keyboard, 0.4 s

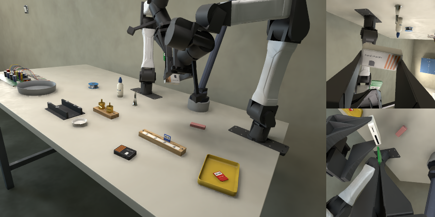R 16 72 737, 47 75 -47, -25 62 74, 1. L 48 151 661, -35 49 80, -93 -8 -36, 54. Camera 335, 4 37 93, 100 -10 0

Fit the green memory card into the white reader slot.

R> d1 f2 w2 q2 j1 x1 L> a8 r3 w16 i1 e3 x10
